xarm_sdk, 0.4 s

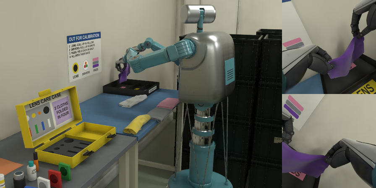R 713 -149 1049, 36 5 -93, 92 12 36, 0, tips 15 43 122, 19 58 125, 4 56 125. L 672 -12 996, 20 -43 -88, -98 -11 -17, 0, tips 18 -42 122, 22 -59 124, 5 -56 124. Base. Camera -749 1958 1462, 52 -81 -26, -84 -54 1
right.set_servo_cartesian([713.3, -148.8, 1048.8, 158.6, 0.0, 97.2])
right.set_gripper_position(0)
right.move_thumb(15.4, 42.7, 122.3)
right.move_index(18.9, 57.8, 125.1)
right.move_middle(3.6, 55.6, 124.5)
left.set_servo_cartesian([672.1, -11.7, 995.9, -169.1, -26.5, -88.5])
left.set_gripper_position(3)
left.move_thumb(18.4, -42.1, 122.2)
left.move_index(22.1, -58.6, 124.5)
left.move_middle(4.6, -56.3, 124.2)
base.move(0.0, 0.0, 0.0)

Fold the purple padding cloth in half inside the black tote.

right.set_servo_cartesian([719.9, -152.5, 1023.2, 158.2, -0.2, 96.4])
right.move_thumb(18.7, 64.0, 112.3)
right.move_index(19.6, 39.1, 116.9)
right.move_middle(4.5, 48.0, 120.7)
left.set_servo_cartesian([688.3, -2.3, 1001.0, -163.1, -14.8, -94.5])
left.set_gripper_position(0)
left.move_thumb(18.5, -62.2, 112.9)
left.move_index(20.5, -43.0, 118.2)
left.move_middle(4.6, -49.4, 121.2)
base.move(0.0, -0.1, 0.0)
